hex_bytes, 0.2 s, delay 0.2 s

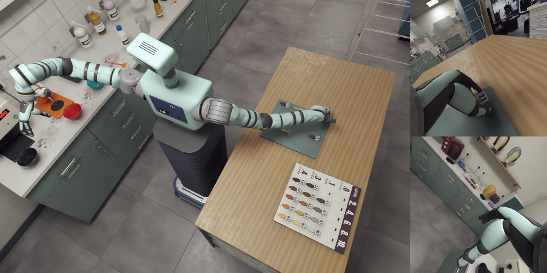R -765 784 553, 0 100 0, -48 0 -88, 81, tips 13 -10 103, 18 89 104, 3 90 105. L 559 1305 827, 33 94 -10, -43 5 -90, 20, tips 12 -16 105, 13 -62 106, 5 -36 62. Base. Camera 2213, -10 86 50, 99 12 0

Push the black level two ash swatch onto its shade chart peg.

8008008008008008000008008008008008008008008008007FB802803800800800E5B8017DA80080182F801800800800800800800
